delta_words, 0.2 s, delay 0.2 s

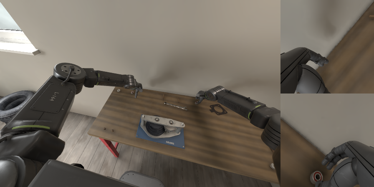R 435 566 469, 0 100 0, 27 0 96, 30, tips 12 18 105, 20 61 106, 6 60 105, -8 33 56, -18 33 50. L -14 547 533, 0 100 1, -42 1 -91, 81, tips 13 10 103, 20 -86 105, 5 -89 105, -9 -33 57, -18 -32 53. Base. Camera 1424, 0 72 69, 100 0 0

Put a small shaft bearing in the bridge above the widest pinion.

R right 1 down 15 tipaway 0 close 1t500500500i500500500m500499500r500501499l499501499 L right 0 tipaway 0t500501500i500497499m500500500r500500499l500500498 B500500500
